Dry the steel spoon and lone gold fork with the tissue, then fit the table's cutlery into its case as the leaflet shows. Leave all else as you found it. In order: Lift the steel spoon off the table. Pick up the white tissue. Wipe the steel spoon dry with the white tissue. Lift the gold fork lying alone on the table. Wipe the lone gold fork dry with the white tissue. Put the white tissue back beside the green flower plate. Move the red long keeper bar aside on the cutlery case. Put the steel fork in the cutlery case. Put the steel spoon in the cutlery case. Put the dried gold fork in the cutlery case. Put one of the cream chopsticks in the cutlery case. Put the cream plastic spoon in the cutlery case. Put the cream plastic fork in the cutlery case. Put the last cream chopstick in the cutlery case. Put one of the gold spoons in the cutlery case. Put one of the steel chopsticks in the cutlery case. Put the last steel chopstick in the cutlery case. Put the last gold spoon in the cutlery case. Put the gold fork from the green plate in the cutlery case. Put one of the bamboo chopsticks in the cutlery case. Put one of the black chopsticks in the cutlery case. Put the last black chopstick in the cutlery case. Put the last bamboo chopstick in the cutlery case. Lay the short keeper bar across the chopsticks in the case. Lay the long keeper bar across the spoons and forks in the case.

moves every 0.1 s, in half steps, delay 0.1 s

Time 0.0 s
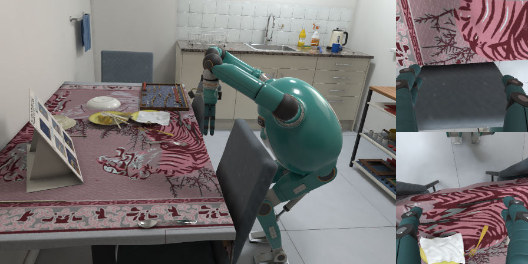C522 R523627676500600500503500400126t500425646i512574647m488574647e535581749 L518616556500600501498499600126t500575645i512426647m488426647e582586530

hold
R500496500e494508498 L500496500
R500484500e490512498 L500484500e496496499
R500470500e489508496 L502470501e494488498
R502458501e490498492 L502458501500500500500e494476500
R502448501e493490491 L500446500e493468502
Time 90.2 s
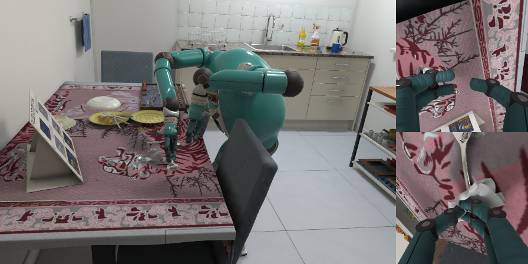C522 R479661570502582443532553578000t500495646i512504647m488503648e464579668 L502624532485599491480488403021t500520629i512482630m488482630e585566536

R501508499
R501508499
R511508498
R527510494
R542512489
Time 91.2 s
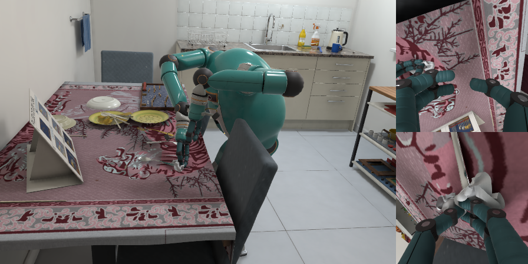C522 R493664566502582443532553579000t500496645i512503647m488503648e471581661 L502624531486599491480488403021t500520629i512482630m488482630e585566536

R456500510t500515492i500487494m500485492
R448506514t500512494i500490496m500487494
R461510511
R481514506t500515492i500488494m500485492
R508516500t500518490i500486493m500484491
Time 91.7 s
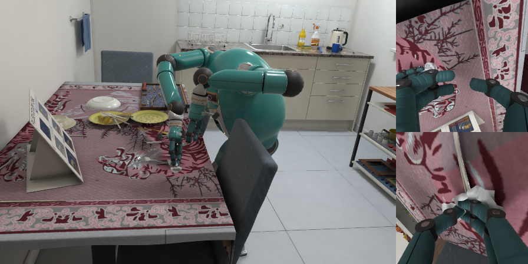C522 R484664568502582443532554578000t500495646i512502647m488503648e467582665 L502624532485598491480488403021t500520629i512482630m488482630e585566536

R532516493t500521489i500485492m500482490
R550512490t500523487i500483491m500480489
R557510489t500525485i500481490m500478488
R550504490t500526484i500480489m500477487
R543500491
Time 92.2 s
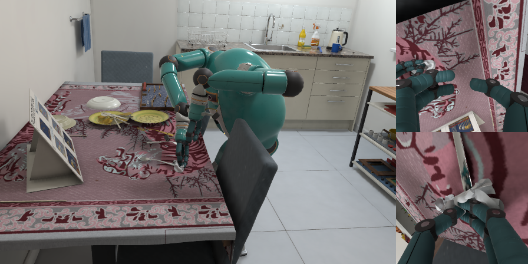C522 R494665566502582443531553578000t500495645i512502646m488502648e471582661 L502624532486599491480488403021t500520629i512482630m488482630e585566536

R530500492 L500500500
hold
Rt500521488i500484491m500482489
Rt500515493i500489495m500486493
Rt500513494i500490496m500488494
hold
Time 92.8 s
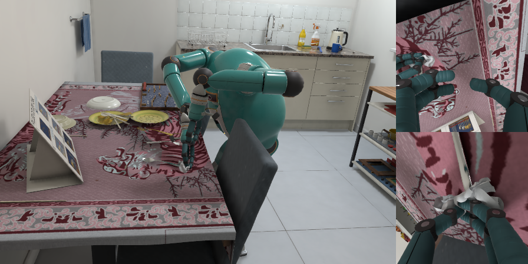C522 R498665565502582443532553578000t500495645i512503647m488503648e473583659 L502624532485599491480488403021t500520629i512482630m488482630e585566536

R511490498i500490495
R524474494t500516492i500488494m500485492
R526448511499500496500t500513494i500490495m500488494
R518426541498500489500e463440536
R489416566495500483500t500514493e437436565
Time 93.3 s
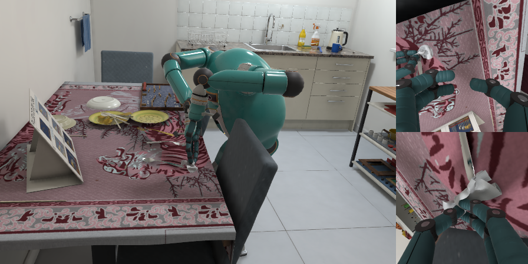C522 R503657567504582443533553578000t500495645i512503647m488503648e473579659 L502624531485599491480488403021t500520629i512482630m488482630e585566536

R460426581494500478500t500516492i500487494m500485492e420448593
R425448578494500478500t500519490i500485493m500483491
R395470562494500478500t500521488i500483491m500481489
R378484550494500478500t500523486i500481490m500479488
R377492546495500480500t500524485i500480489
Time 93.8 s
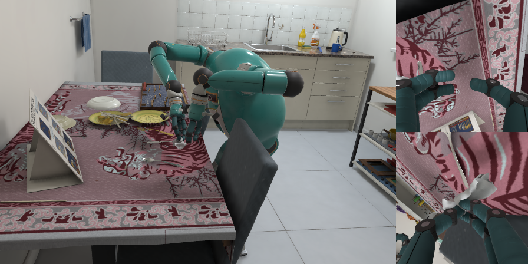C522 R483642586520576438544550575000t500495645i512503647m488502648e451570688 L502624532485599491480488403021t500520629i512482630m488482630e585566536

R393494540497500481500t500519490i500485492m500483491
R412496534497500484500t500513494i500490495m500488494
R439498522496500490500
R461500514497500494500
R481498506
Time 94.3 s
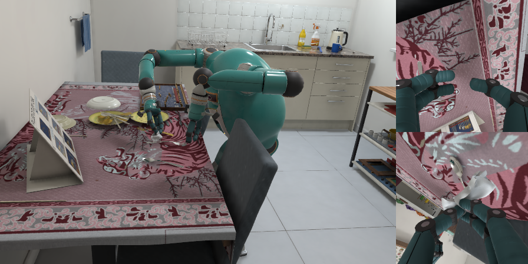C522 R463640594530570435550546573000t500495645i512504647m488503648e445584704 L502624532485599491480488403021t500520629i512482630m488482630e585566536

R491500502
hold
hold
hold
hold
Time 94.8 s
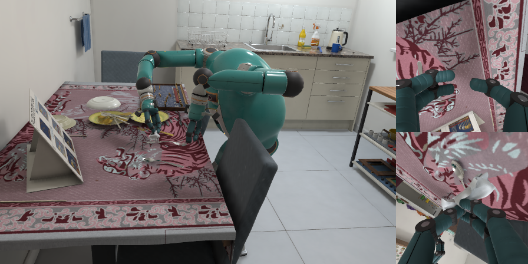C522 R462640594530570435550546573000t500495645i512504647m488503648e444585705 L502624532485599491480488403021t500520629i512482630m488482630e585566536

hold
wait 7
R495480515504498502500 L492504524i500499500
R487458533508496503500 L482510551501502499500
R477434561512494508500t500514493i500488494m500487493 L471518588501504499500
R468428588518492511500t500513494i500489495m500488494 L463524614503504500500
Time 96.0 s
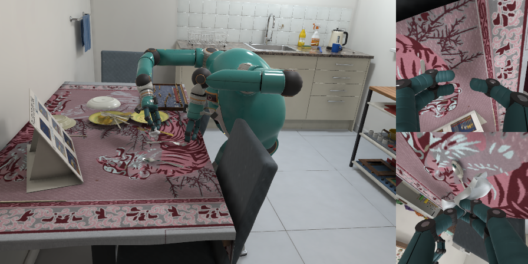C522 R461634599529573439548544576000t500495645i512504647m488503648e443578710 L499626539486599491479489403021t500520629i512481630m488482630e580564535

R460434608521492514500t500514493i500488494m500487493 L458526627504504499500
R458452621521492514500t500517491i500486493m500485492 L456528631
R456468628519490512500t500519489i500484492m500483491 L456528631504502499500e379458506
R456474631519490512500t500522488i500482491m500481490 L458528629504504499500e372454519
R456476631522490513500t500524486i500481490m500479488 L458522629504504499500
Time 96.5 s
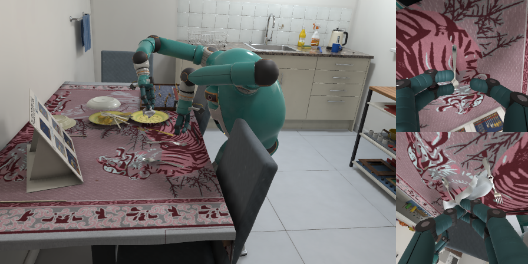C522 R450621630524586454537536586000t500495645i512503647m488503648e445565733 L488633573487599494476492403022t500520629i512481630m488482630e551554536

R456478631522490512500t500526484i500479488m500477487e524466581 L458522632504504499500
R459476631522490512500 L456516634506504500500
R463478633522492513500 L456510631
R469480636521492514500 L458510632504504499500e377488584
R476482637521490514500 L458512632504504499500e386494594
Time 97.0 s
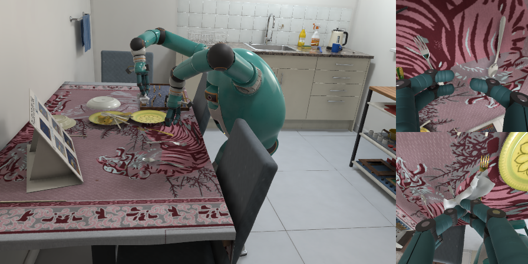C522 R440615665516595472526523594000t500496645i512503647m488502648e453558755 L477638608488599498473494404022t500520629i512481630m488482630e514548554

R481484638522490513500 L458526629506504500500e396510599
R487486638522492513500 L461544624506504500500e404526603
R488488637521492511500 L463562614
R490488633519492512500 L465574604504502499500
R491490616518492511500 L470574586
